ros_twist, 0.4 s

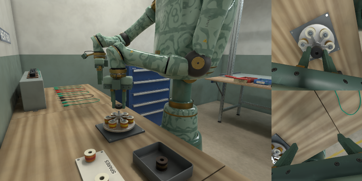R 407 -182 170, 1 0 -100, -9 -100 0, 110. L 346 94 108, 0 0 -100, -94 35 0, 31. Base. Camera 437 715 320, -25 -94 -23, -97 25 1

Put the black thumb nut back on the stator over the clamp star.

right_twist: {linear: {x: 0.000, y: 0.000, z: 0.000}, angular: {x: 0.00, y: 0.00, z: 0.00}}
right_gripper: {position: 0.110}
left_twist: {linear: {x: -0.001, y: 0.003, z: -0.001}, angular: {x: 0.00, y: 0.00, z: 0.00}}
left_gripper: {position: 0.000}
cmd_vel: {linear: {x: 0.000, y: 0.000}, angular: {z: 0.000}}
